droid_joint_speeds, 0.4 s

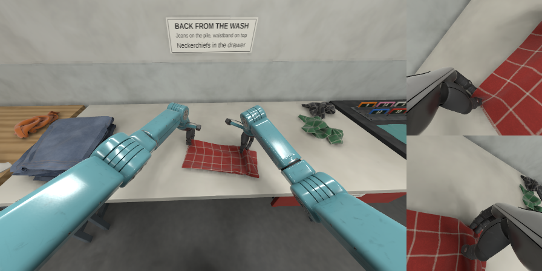R joints 57 11 -33 68 12 -96 60, 616 -194 859, -19 15 -97, 77 -59 -24, 38, tips 15 20 124, 21 73 125, 4 74 125. L joints 77 -8 -41 19 32 -62 9, 666 70 845, -24 5 -97, -95 22 24, 0, tips 16 -46 122, 23 -53 126, 3 -46 123. Torso joints 296. Base. Head 0 42. Camera 156 0 1357, 74 0 -67, 0 -100 0

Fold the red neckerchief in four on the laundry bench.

[0.01, 0.00, 0.00, 0.01, 0.00, -0.02, 0.00, 0.59, 0.000, 0.000, 0.000, 0.000, 0.000, 0.000, 0.000, 0.000, 0.000, 0.00, 0.00, 0.00, 0.00, 0.00, 0.00, 0.00, 1.00, 0.000, 0.000, 0.000, 0.000, 0.000, 0.000, 0.000, 0.000, 0.000, 0.000, 0.000, 0.000, 0.000, 0.00, 0.00]
